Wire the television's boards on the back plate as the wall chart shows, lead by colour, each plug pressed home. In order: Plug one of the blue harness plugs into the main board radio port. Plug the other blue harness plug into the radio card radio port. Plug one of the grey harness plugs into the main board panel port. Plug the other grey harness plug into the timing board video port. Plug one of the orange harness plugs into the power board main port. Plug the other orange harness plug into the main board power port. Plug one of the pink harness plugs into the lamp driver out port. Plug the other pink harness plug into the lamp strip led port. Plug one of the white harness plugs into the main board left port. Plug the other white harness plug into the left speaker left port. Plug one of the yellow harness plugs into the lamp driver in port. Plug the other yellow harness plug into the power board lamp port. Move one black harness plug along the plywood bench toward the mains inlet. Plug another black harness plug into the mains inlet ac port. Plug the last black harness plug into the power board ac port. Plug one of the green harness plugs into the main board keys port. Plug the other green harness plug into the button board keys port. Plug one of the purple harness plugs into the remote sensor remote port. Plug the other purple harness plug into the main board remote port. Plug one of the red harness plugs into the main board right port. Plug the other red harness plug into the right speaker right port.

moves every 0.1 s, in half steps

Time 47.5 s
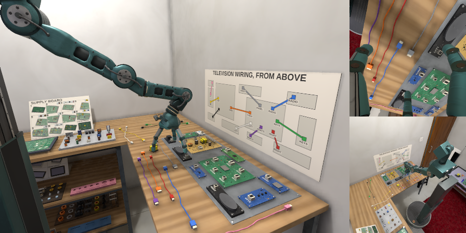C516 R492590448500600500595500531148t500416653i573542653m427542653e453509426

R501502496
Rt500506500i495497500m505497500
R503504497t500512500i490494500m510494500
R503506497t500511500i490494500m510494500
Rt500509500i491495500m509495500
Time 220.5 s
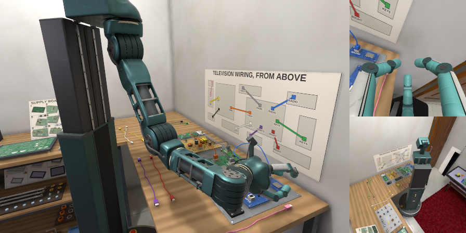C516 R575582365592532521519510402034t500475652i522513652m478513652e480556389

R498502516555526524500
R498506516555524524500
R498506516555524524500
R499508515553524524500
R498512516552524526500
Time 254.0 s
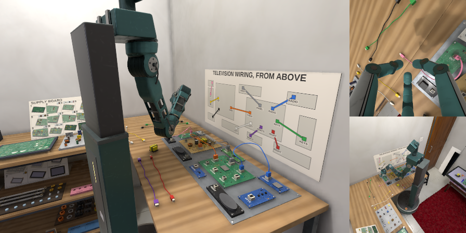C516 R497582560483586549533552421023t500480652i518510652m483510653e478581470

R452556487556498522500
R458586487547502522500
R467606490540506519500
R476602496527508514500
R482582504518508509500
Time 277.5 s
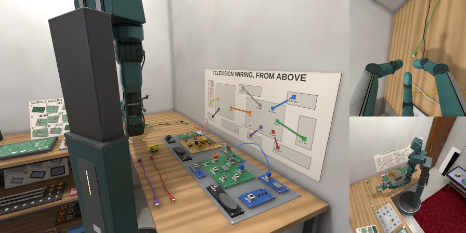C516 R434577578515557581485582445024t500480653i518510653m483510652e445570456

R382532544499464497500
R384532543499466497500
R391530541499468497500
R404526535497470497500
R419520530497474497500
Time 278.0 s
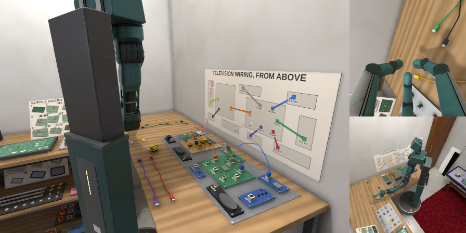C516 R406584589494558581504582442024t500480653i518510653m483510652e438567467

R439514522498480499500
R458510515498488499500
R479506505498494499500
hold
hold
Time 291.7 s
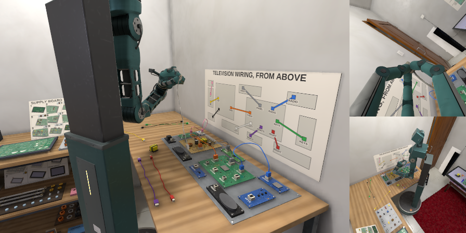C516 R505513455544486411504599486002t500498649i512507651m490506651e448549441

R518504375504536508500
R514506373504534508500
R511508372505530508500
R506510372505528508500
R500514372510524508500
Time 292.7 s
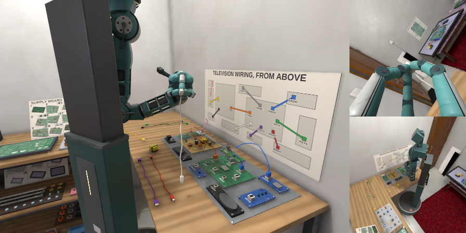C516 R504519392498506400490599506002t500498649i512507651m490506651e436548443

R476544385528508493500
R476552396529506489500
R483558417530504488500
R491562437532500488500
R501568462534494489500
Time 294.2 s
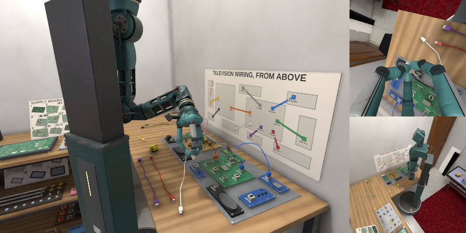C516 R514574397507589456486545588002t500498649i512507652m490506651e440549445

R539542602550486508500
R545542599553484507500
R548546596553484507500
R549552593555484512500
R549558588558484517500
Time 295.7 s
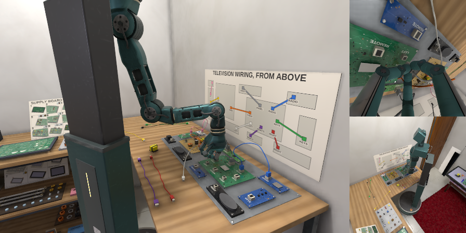C516 R536605445483586549469448580002t500498649i512507652m490506651e470547440

R494500504500500500500
hold
R494506504
R492518504
R492520504
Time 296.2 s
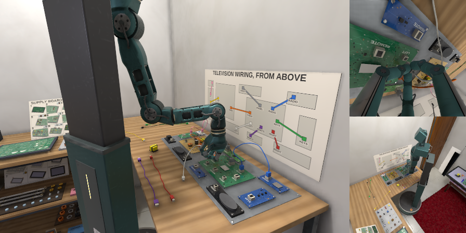C516 R536606445483585549469448580002t500498649i512507652m490506651e469547441

hold
hold
R494500504
hold
hold
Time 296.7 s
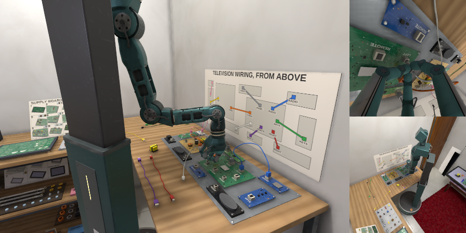C516 R536608446483586549469448580002t500498649i512507652m490506651e468547442

R495504507503500499500
R497506509505500498500
R497508509505500498500
R495506507503500497500
R493504506
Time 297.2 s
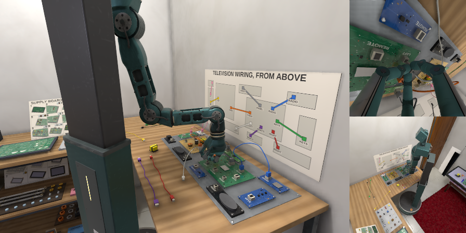C516 R536609447484584552468446578002t500498649i512507652m490506651e467547442

hold
hold
hold
R497504501
R497506501
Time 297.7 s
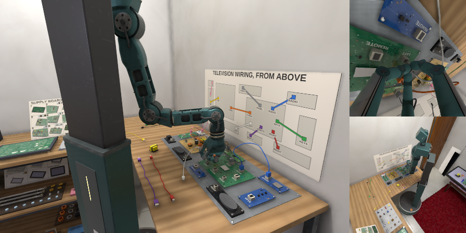C516 R536609447484584552468446578002t500498649i512507652m490506651e466547442

R497506501
R496506501
R496506501
R495508502
R495508502
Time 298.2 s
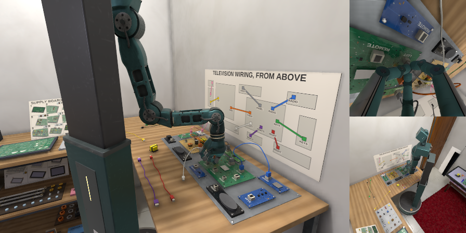C516 R536610447485584552468446578002t500498649i512507651m490506651e466547442

R495508502
R497508503
hold
hold
hold
R494506504
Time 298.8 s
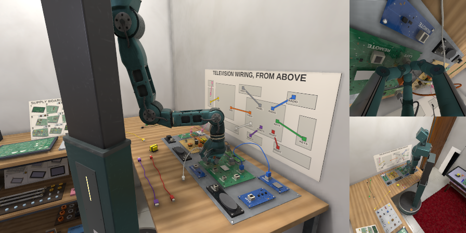C516 R536611447485584552468446578002t500498649i512507651m490506651e467547442

R493508506
R495510509498500499500
R495514509496500499500
R493518508494500498500t500499501
R493520508t500498501
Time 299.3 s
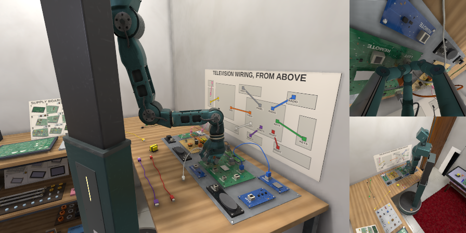C516 R536611447486585550467448579002t500498649i512507651m490506651e466547442

R494520511496500501500t500498501
R494520511496500501500
R492518510496500499500t500501500
R492518510496500499500t500502500
hold
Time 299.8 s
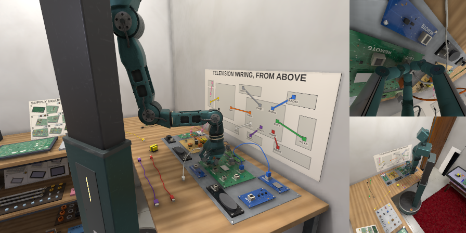C516 R536613447486586549467449580002t500497650i512507651m490506651e465547443

R494518511
Rt500500499
Rt500501499
Ri473484480m528484479
R495512509t500501500i490494495m511494494
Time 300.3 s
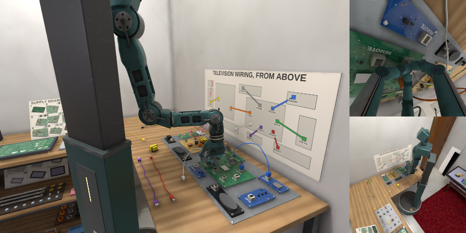C516 R536613447485586549468449580003t500497649i512507650m490506651e466547443

R496508505498500499500t500500501i500500501m500500501
R496504505t500499501i501500500m499500500
R497500503501500498500t500497501i501501500
R497496503t500496500i501501499m500500499
R497492503t500491501i505503500m496502499
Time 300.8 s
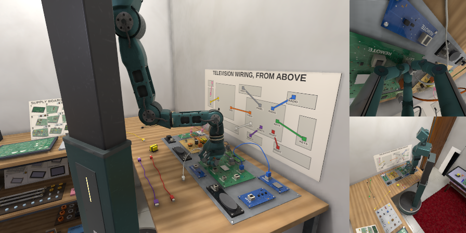C516 R536613447486586549468449580009t500494650i515508651m487508652e465548442

R497486501t500488502i507504501m494503500
R501478496t500489502i506503501m494504500
R504468489i502501501
R508456484t500497501i499499501m500500501
R508442477t500498501i497498501
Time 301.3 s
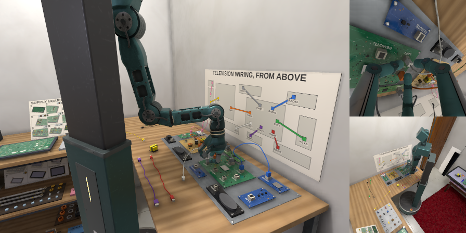C516 R536605444485586549468449580026t500481652i520511653m481511653e465548442

R510432474m502499500
R507432475i498499500
R509438480
R511442493497496497500
R513442511496490494500
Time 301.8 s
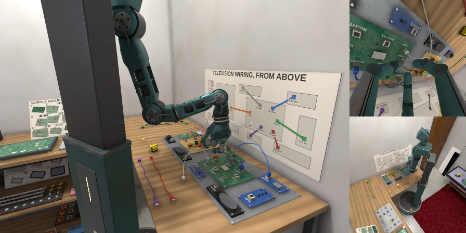C516 R538589439485586548467450580024t500480653i517510653m483510652e470547440

R518438543491480488500
R524434573489470483500
R525438594490462481500
R526446603490460479500
R522460608492458480500
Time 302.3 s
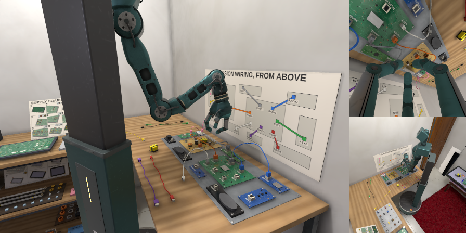C516 R545574458486592536438463570024t500480653i517510653m483510652e475545446

R519470611494456481500
R518480613494456481500
R516484612496458482500
R512490602498460482500
R509492586498466482500
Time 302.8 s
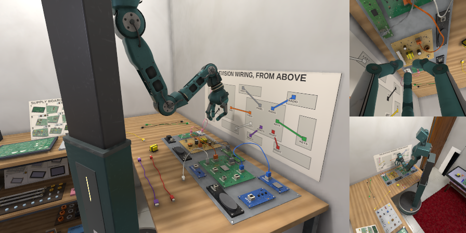C516 R550569485489596527412478542024t500480653i517510653m483510652e480542457

R506496566498474487500
R504496548500480489500
R501498526500488494500
hold
hold
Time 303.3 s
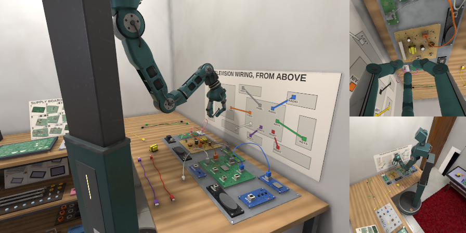C516 R551568495492597525406485531024t500480653i517510653m483510652e481541461

hold
hold
hold
B498500497
B491500487
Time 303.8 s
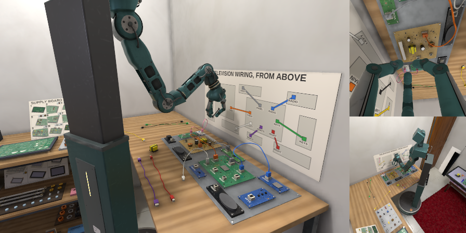C516 R551569495493597525407485532024t500480653i517510653m483510652e481542458

B482501472
R502498477 B472501458
R502496471 B464501448
B457502439
B452502429
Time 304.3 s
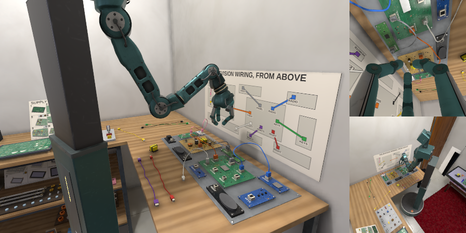C516 R551568457497596526414484549024t500480653i517510653m483510652e477541438

R492500499 B450503425
R492500504 B450503424
B452503426
B456502432
B462502440
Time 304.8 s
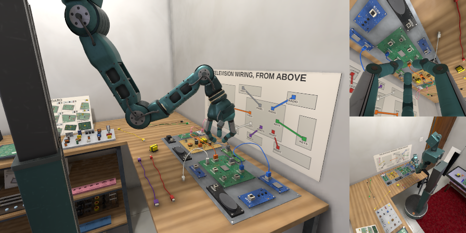C516 R538568410504596526429484569024t500480653i517510653m483510652e462542409

B470501451
B477501461
R498502506 B487501482
hold
hold
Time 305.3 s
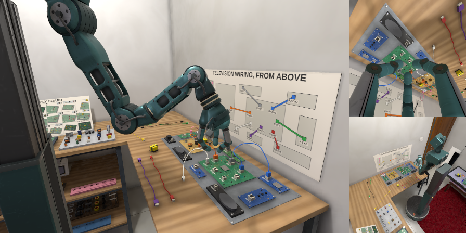C516 R531568395507596526435485575024t500480653i517510653m483510652e453542398

R502504501
hold
hold
hold
hold
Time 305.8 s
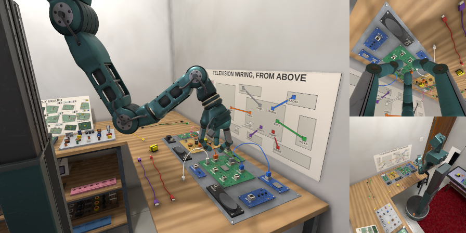C516 R532568395506596525435485575024t500480653i517510653m483510652e454542398

hold
hold
R491504512492492504500
R483506524486484508500
R475508538479476511500
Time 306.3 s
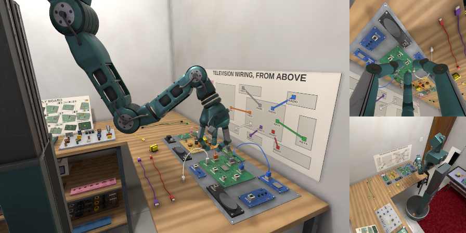C516 R530569398501598519431487571024t500480653i517510653m483510652e454542400

R472512547473468516500
R467516560465460519500
R464520568462456522500
R461522573460454522500
R459522572460454522500
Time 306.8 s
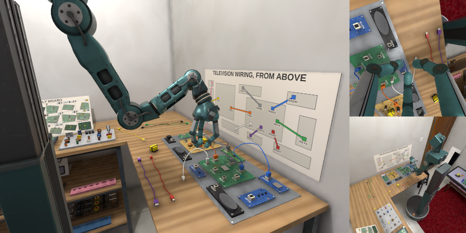C516 R521573414483597484411492544024t500480653i517510653m483510652e452542411

R457524572460452522500
R457526570460452522500
R457530570460452522500
R460536568462452522500
R459546566464450523500
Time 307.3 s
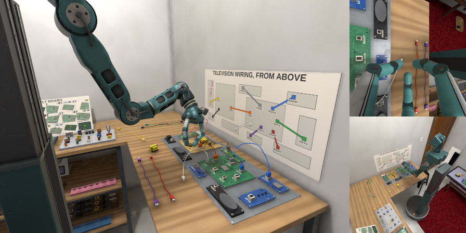C516 R511581431482580442402482507024t500480653i517510653m483510652e447542423

R459560560465450521500
R462582550468450522500
R467598539473452522500
R477592523482458519500
R483574511491468514500
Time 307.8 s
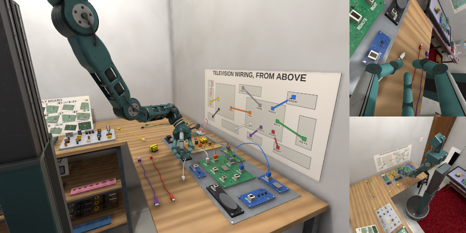C516 R504601441498560420411462475024t500480653i517510653m483510652e444540432

R491550490497482508500
R492530476
R494514476
R496502488
hold
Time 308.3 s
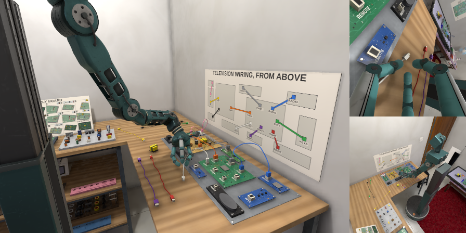C516 R504608438500559419413460471024t500480653i517510653m483510652e443541431

hold
R497502486
R498512471501500498500
R496520458
R498524454500500500500
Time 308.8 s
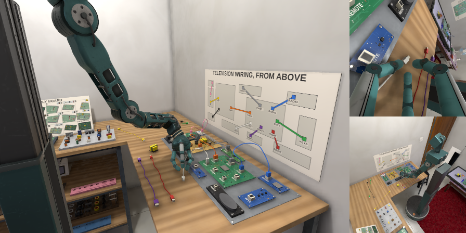C516 R504612432500559419413460471024t500480653i517510653m483510652e442542428

R495524456
R496520464
R495514473
R494508481
R494502487
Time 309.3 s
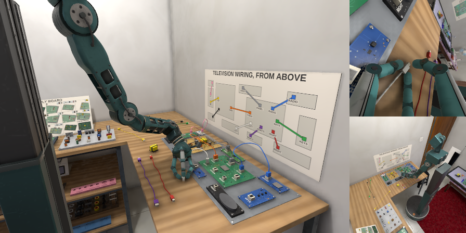C516 R504617426500558419413459471023t500481652i517510653m483510652e442543425

hold
hold
hold
Rt500502501i497498500m502499501
Rt500504501i495497500m503498501
Rt500504500m504498500
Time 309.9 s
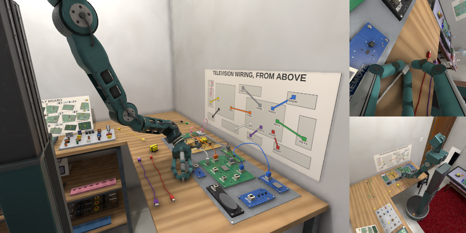C516 R504617425500558419414459471016t500485653i514508653m485508653e441543425

Rt500505500i495497500m504497500
R496494499t500501500i495497500m501500500
Ri495497500
Rt500500499i494497499
Ri494497499
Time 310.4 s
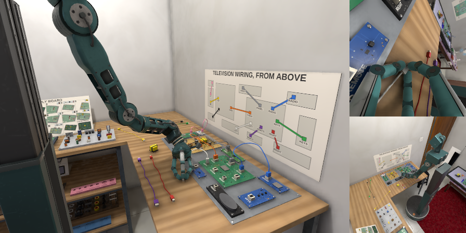C516 R504617425500558419414459471010t500485653i507504653m486508653e441543424

Rt500508496i492496495m509495495
Rt500519490i481489485m522487485
Rt500527483i472484474m533481474
Rt500528481i473485474m534480471
Ri475486477
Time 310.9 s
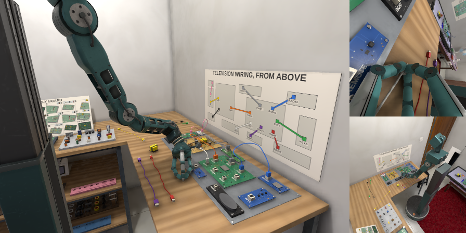C516 R504617425500558419413459471001t500488651i501500648m488507651e441543425

hold
hold
Ri503502500
Ri505503500
Rt500527482i506504500
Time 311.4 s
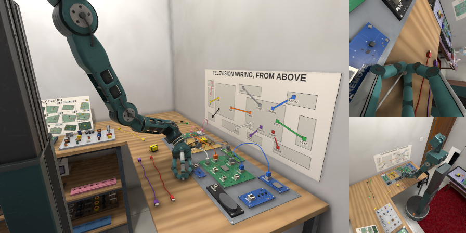C516 R504617426500558419413459471003t500489651i504502648m488507651e441543425

hold
Ri501500500
Ri497498500
hold
hold
hold
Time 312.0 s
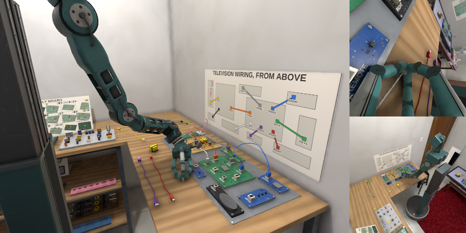C516 R504617425500558419413459471004t500489651i504502649m488507651e441543425

R495484496501500498500
R496468499503502497500
R497450503508510490500
R497434508513516483500
R497416514518522475500
